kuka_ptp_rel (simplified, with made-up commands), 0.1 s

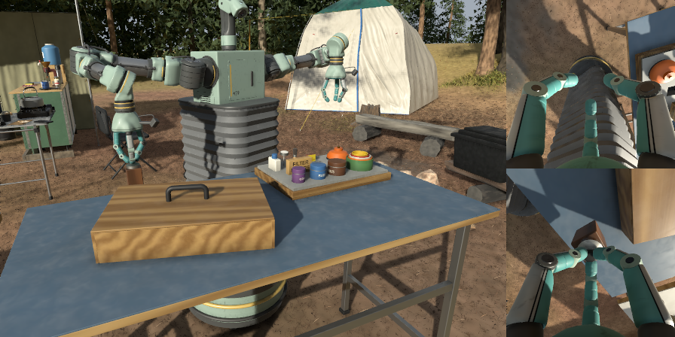R joints 72 121 -82 124 -114 93 -120, 164 -558 142, 0 0 -100, 11 -99 0, 10, tips 0 -14 146, 11 6 146, -10 7 147. L joints 128 82 -109 132 -118 125 -2, 304 383 243, 0 0 -100, 99 -14 0, 42, tips 0 29 147, 25 -14 147, -26 -15 147. Torso joints 356. Base. Camera 1194 -1056 462, -67 67 -32, 72 70 -2

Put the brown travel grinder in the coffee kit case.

R: PTP_REL {A1 -1.30, A2 -0.08, A3 5.09, A4 0.21, A5 0.91, A6 3.84, A7 -0.78}
R: GRIP(16.1)
L: PTP_REL {A1 0.17, A2 -0.08, A3 0.08, A4 -0.10, A5 0.05, A6 0.25, A7 -0.14}
L: GRIP(42.6)
SET_torso({t1 -1.4})
